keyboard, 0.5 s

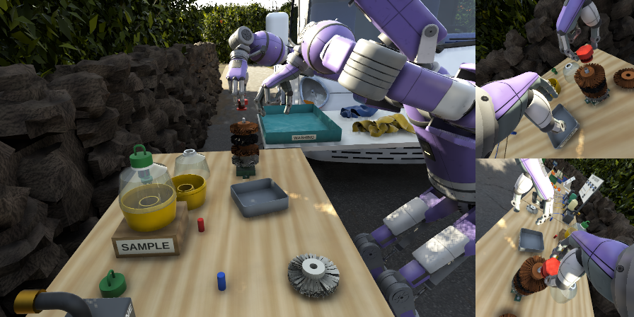R 3 201 1008, 0 100 0, -23 0 -97, 36, tips 15 19 124, 24 71 125, 5 71 125, -10 43 56. L 104 209 871, 1 100 0, 100 -1 0, 55, tips 15 -13 124, 24 -82 125, 6 -83 125, -10 -41 66. Base. Camera 466, -2 38 92, 100 5 0

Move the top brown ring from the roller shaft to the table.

R> a37 f7 w94 e15 x14 L> a67 f3 w86 e5 z2
